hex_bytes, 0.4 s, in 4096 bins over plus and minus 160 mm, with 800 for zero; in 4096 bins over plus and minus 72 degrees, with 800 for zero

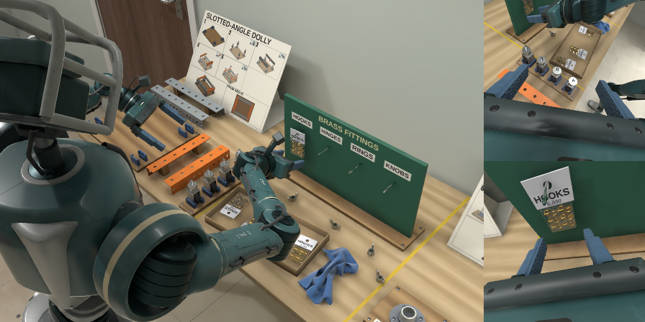R 77 958 1109, 57 48 67, 75 2 -66, 61. L -246 841 1105, 76 58 -30, -37 0 -93, 110. Base. Camera 1058, -4 65 76, 100 6 0

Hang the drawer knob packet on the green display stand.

66782D5A37B5768A9B723800800800800800800000800800800
